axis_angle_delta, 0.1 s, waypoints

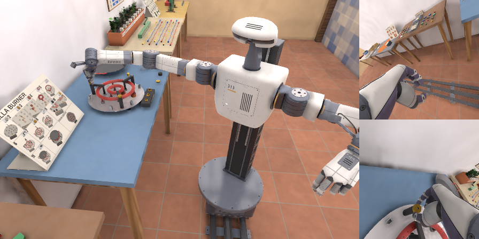R 330 -886 115, 0 1 -100, -25 -97 -1, 9, tips 14 29 124, 17 64 125, 7 43 71, -10 40 63, -21 39 56. L 420 410 223, 0 -1 -100, -94 34 0, 25, tips 15 -27 124, 24 -67 126, 7 -67 126, -10 -40 66, -21 -40 60. Base. Camera 1008 308 819, -62 -47 -63, -59 80 -1

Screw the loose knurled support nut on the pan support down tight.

right position: 0.0 0.0 0.0; rotation: -0.71 -0.51 0.49 0.7; gripper: 1.7; thumb: 0.3 -0.5 0.0; index: -0.2 0.5 0.0; middle: 0.0 0.0 0.0; ring: 0.0 0.0 -0.1; little: 0.0 0.0 0.0
left position: 0.0 0.0 0.0; gripper: 2.5; thumb: 0.0 0.0 0.0; middle: 0.0 0.0 0.0; ring: 0.0 0.0 0.0; little: 0.0 0.0 -0.1
